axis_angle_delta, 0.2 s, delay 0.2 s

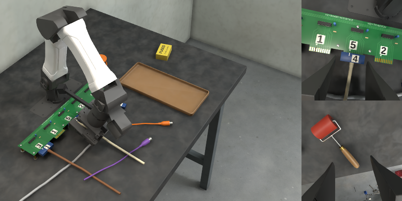R 397 -293 920, 4 4 -100, 3 100 4, 75. L 216 229 836, -49 0 -87, 1 100 -1, 63. Camera 870 -367 1775, -38 60 -71, 84 54 0

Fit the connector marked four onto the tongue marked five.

right position: 0.0 0.0 0.0
left position: 3.4 0.0 3.7; rotation: 0.07 -1.00 0.07 3.2; gripper: 6.8
